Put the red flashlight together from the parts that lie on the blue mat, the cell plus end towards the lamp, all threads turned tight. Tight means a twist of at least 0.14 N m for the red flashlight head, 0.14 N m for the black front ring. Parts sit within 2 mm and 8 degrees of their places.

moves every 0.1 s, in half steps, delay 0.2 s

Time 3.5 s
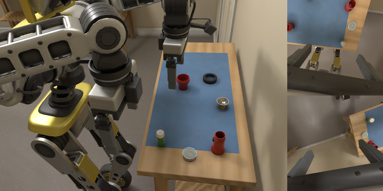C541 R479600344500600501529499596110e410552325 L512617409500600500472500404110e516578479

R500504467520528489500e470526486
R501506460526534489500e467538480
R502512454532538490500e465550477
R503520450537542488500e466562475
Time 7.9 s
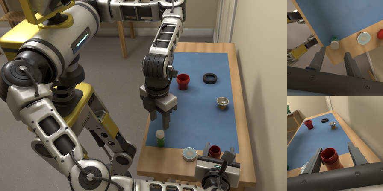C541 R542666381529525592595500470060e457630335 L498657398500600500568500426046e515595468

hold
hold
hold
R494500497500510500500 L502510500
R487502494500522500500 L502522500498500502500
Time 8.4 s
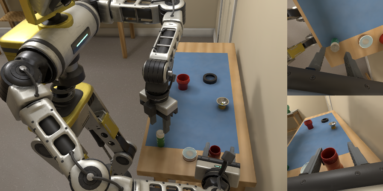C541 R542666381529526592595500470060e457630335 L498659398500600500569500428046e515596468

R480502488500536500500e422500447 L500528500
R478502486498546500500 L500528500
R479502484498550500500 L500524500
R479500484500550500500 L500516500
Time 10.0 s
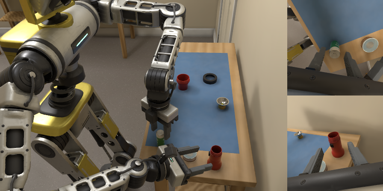C541 R529666372589526536538500407060e419631319 L498667398500600499569500428046e515601468

R551538521 L500502500500500500460
R549534521 L500502500500500500490
R536522515 L500502500500500500490
R517512507 L500502500500500500490
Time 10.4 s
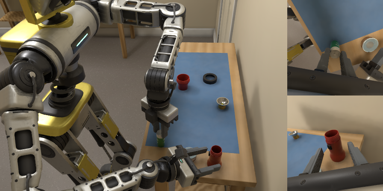C541 R537672376590525537538500407060e425637324 L498667398500600499569500428025e515601468

R506504503
hold
hold
hold
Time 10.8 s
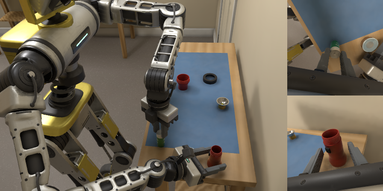C541 R541675378590525536538499407060e430640327 L498667398500600499569500428025e515601468

R500500498500500500460 L499478506
R500500498500500500460 L501454516
R500498500500500500460e502500500 L503434541e513458541
R500500502500500500466 L502430567
L504440590
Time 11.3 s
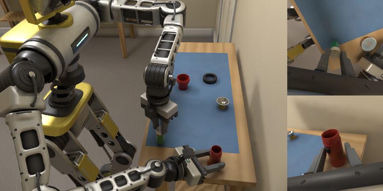C541 R541675377590526536538499407034e430640327 L498661401500600499569500428025e517596473

L503458604
L504472613
L504480614
L504488614e482490619
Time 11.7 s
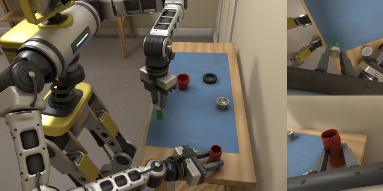C541 R541675378590526536538499407034e430640327 L499649421500600499569499428025e519590494

L503492616e470490621
L503496616
L505498617
L505500617
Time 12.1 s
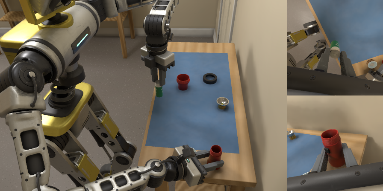C541 R541675378590526536538499407034e430640327 L500647443500600499569499428025e515589514

L503500616
L503500616
L504500614
L505502605
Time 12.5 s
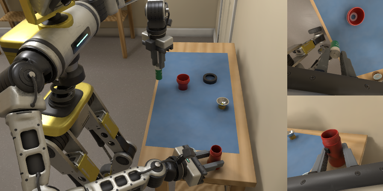C541 R541675378590526536538499407034e430640327 L501646468500600499569499428025e500591541

L504502592
L503500572
L501500549
L502500525
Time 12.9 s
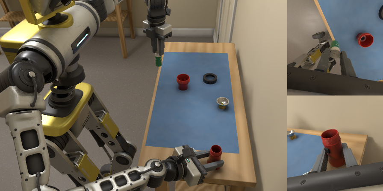C541 R541675378590526537538499407034e430640327 L502647490500600499569499428025e477595559

hold
hold
hold
R499480508
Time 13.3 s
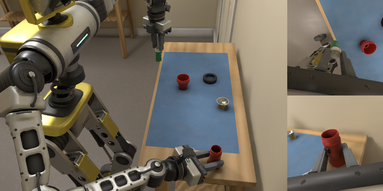C541 R541675378590526536538499407034e430640327 L502647497500600499569500428025e470596562

R496464524500502500500
R490468553500504500500
R485480581500506500500
R482490596502508500500
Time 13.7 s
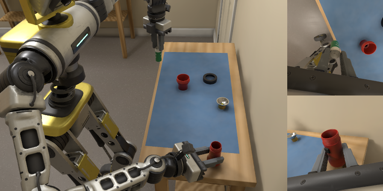C541 R541670381590526535537499407034e433637325 L502647497500600499569500428025e470596562

R482496600500508500500
R482500600500510500500
R482500600500510500500 L500498498
R482500600500510500500 L507494483
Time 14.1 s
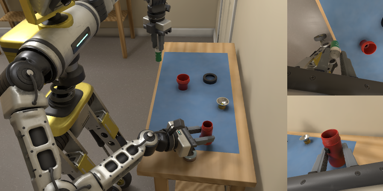C541 R537668399592525531532500405034e438641331 L502647497500600499569500428025e470596562

R482500600500510500500 L517490464
R482502598500510500500 L530494436
R480504596500508500500 L540498412e604480440
R482514588502506500500 L547500399
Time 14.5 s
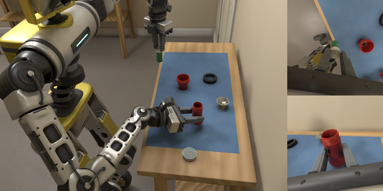C541 R534668421594525523524500403034e445652346 L504646493500600499569500428025e475595559

R486522575500506500500 L547498397
R492526545500504500500 L545500396
R497522518 L547500397
R500516502 L547498397
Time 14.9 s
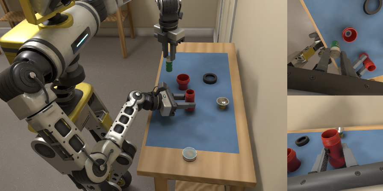C541 R530671440595525518519500402034e448659365 L513645472499600500569500428025e498591543

R500508502 L547498401
L537500419
L526500444e520492445
L516502470
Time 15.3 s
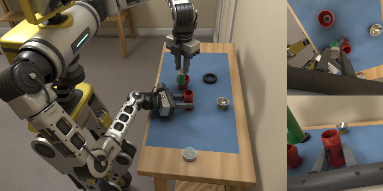C541 R530675442595525517518500402034e447660368 L523645450499600500569501428025e512590522

L506504489
L500504498
R500500500500502500500 L500502500
hold
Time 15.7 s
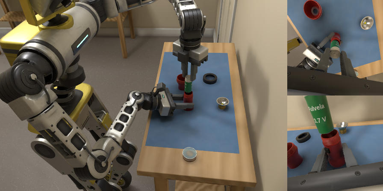C541 R530675443595525518518500402034e447661367 L527646442500600499569500428025e515590514

hold
L502504500
L502508498
L502510498
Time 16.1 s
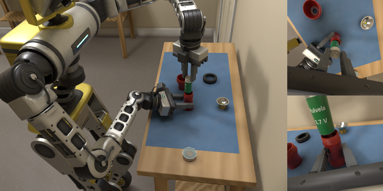C541 R530675443595525517517500402034e447661368 L527646442500600499569500428025e515590514

L500512500
L500522500
L500532500
L500540500
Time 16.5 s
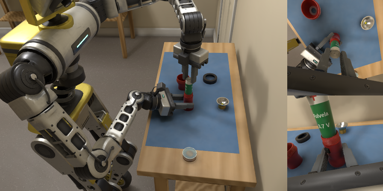C541 R530675443595525517517500402034e447661368 L527649442500600499569500428025e516591513

L500542500
L500540500
L500532500
L500520500
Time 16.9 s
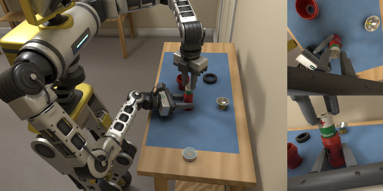C541 R530675443595525517517500402034e447661368 L527657442500600499569500428025e516595513

L500510500500500500510
hold
L500502502
hold
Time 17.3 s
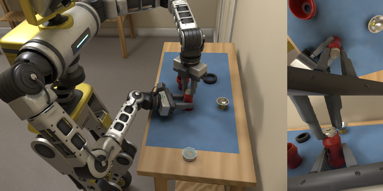C541 R530675443595525517517500402034e447661368 L527662442500600499569500428035e516598513

hold
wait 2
L499482514500492500500
L497468536500480500536
L497476575500458500500
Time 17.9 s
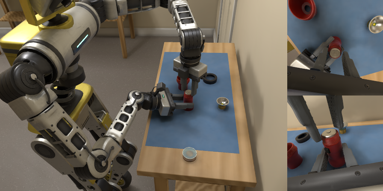C541 R530675443595525517517500402034e447661368 L527662442500600499570500428035e516598513

L495492607500440500500e454490597
L495504615502436500500
L496512601502444500500
L496520566502462500500
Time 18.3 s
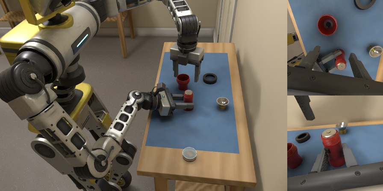C541 R530675443595526517517500402034e447661368 L526657460500600499590499456071e510595528

L499522530502480500500
L499514508
hold
L500500500500500500500
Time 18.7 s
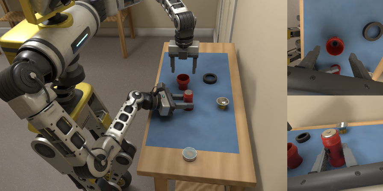C541 R530675443595525517517500402034e447660368 L526662472500600500598500480071e502597540

hold
L500504500
L500518500
L500532500
L500536500
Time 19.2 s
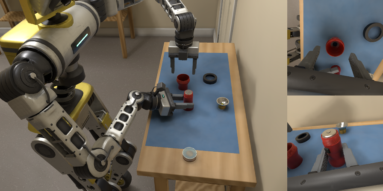C541 R530675443595525517517500402034e447660368 L526662472500600500598500480071e501597540

L500532498
L500520498
L500510500498500500500
L500504500
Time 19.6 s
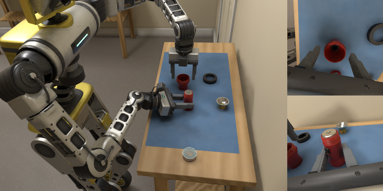C541 R530675443595525517517500402034e447660368 L526670472500600500598500480071e502600539

hold
hold
hold
L500500500500500500460
L500500500500500500460
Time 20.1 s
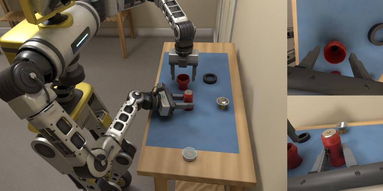C541 R530675443595525517517500402034e447660368 L526670472500600499598500480071e502600539

L500500500500500500460
L500500500500500500490
L500488500500500500490
L500466498500500500490
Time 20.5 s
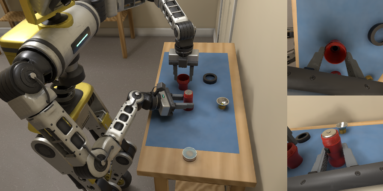C541 R530675443595525517517500402034e447660368 L526670472500600499598500480050e502600539

L502440490e505472497
L500418476500498500500
L501414451
L503426427502498500500
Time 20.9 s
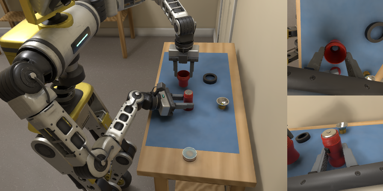C541 R530675443595525517517500401034e447660368 L526661471500600499598500480050e503595538

L504446409502496500500
L504468397
L505488407498498500500e535484417
L504506436e523496443
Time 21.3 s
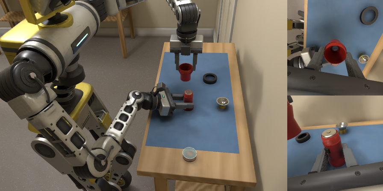C541 R530675443595525517517500402034e447660368 L526647454500600500598500482050e512591522

Re496498499 L502514466e512506470
R500500500 L500516488
L500510498
L500502500
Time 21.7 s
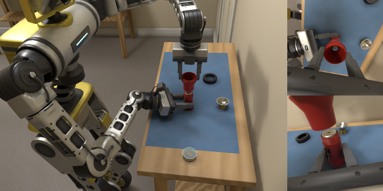C541 R530675443595525517517500402034e447660368 L527647442500600500599500483050e516590513

hold
hold
hold
L500504500
L500510500
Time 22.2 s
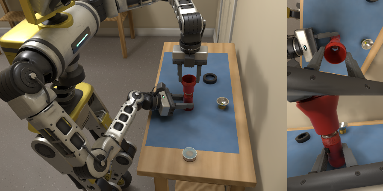C541 R530675442595525517517500402034e447661368 L527649442500600499599500483050e516591513

L500512500
L500512500
L500514500
L500514500
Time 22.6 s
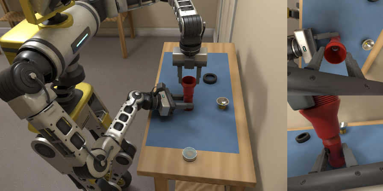C541 R530675442595525517517500402034e447661368 L527651442500600499599500483050e516592513

L500512500
L500510500
hold
hold
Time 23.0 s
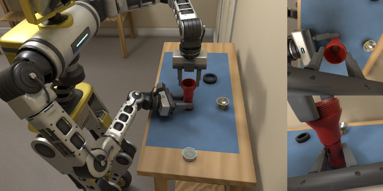C541 R530675442595525517517500402034e447661368 L527654442500600499599500483050e516593513

L502504500500528500500
L502504500500562500500
L500504500500590500500e500498500
L500504500500608500500
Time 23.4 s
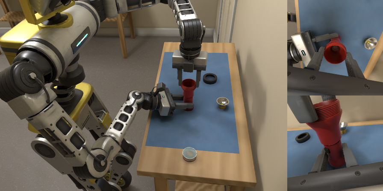C541 R530675442595525517517500402034e447661368 L527654442500600500595500469050e516593513

L502504500500618500500
L502504500500620500500
L502504500500620500500e500498500
L500502500500620500500
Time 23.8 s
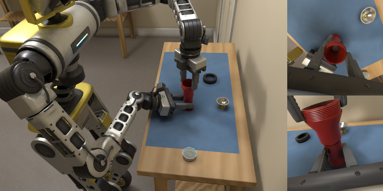C541 R530675442595525517517500401034e447660368 L527654442499600500533500406050e516594513

L500502500500620500500
L502502500500620500500
L502502500500618500500e500498500
L502502500500618500500
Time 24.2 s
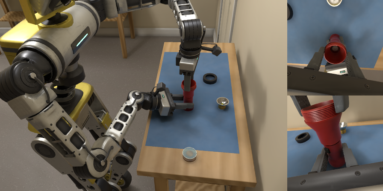C541 R530675442595525517517500401034e447660368 L527654442500600500457500410050e516594513

L500502500500618500500
L500502500500618500500
L500502500500618500500e500500502
L500502500500618500500
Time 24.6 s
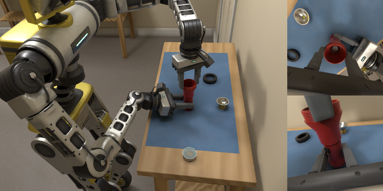C541 R530675442595525517517500401034e447660368 L527654442500600501401500487050e516594513

L500502500500618500500
Re500502500 L500502500500620500500e500498502
L500502500500620500500
L500502500500618500500
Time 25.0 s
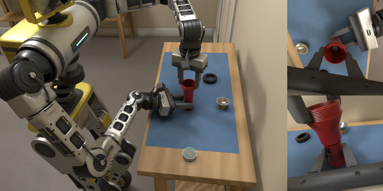C541 R530675442595525517517500401034e447660368 L527654442501600500427500569050e516594513

L500502500500618500500e500500502
L500502500500618500500
L500502500500618500500
L500502500500618500500
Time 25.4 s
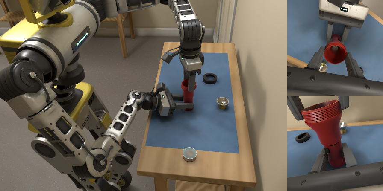C541 R530675442595525517517500402034e447660368 L527654442501600500497500600050e516594513

Re500502500 L500502500500618500500e500496500
L500502500500614500500
L500502500500594500500
L500502502500568500500
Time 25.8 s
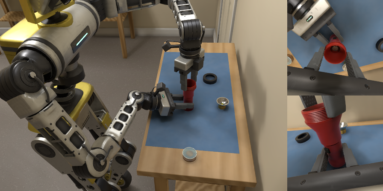C541 R530675442595525517517500401034e447660368 L527654442500600499575500566050e516594513

L500502502500536500500
L500502500500512500500
hold
hold
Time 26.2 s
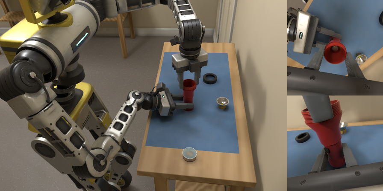C541 R530675442595525517517500401034e447660368 L527654442500600499596500530050e516595513

L500502500500500500511
hold
hold
hold
L500498500500482500500
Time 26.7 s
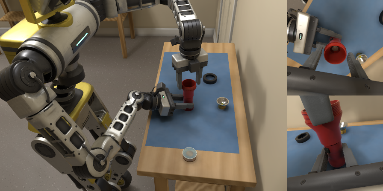C541 R530675442595525517517500401034e447660368 L527654442500600499596500529061e516595513

L500498500500454500500
Re500502500 L500500500500426500500e500494500
L500500500500402500500
L500498500500386500500
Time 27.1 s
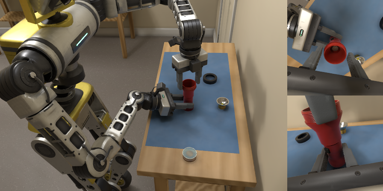C541 R530675442595525517517500402034e447660368 L527654442500600499586500550061e516594513

L500500500500382500500
L500500500500382500500e501496496
L500500500500382500500
L500498500500382500500
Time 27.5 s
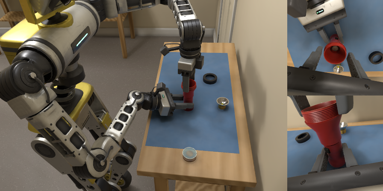C541 R530675442595525517517500402034e446660368 L527654442500600500520500598061e516594513

L500500500500382500500e500498498
L500500500500382500500
L500500500500382500500
Re500502500 L500500500500382502500e500496500
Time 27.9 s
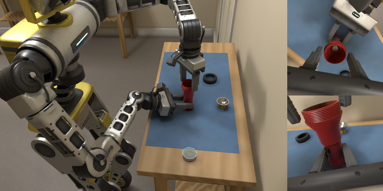C541 R530675442595525517517500402034e446660368 L527654442501600500437501578061e516594513

L502498500500382500500
L500498500500382500500
L498500500500382500500
L500502500500382500500e500498500
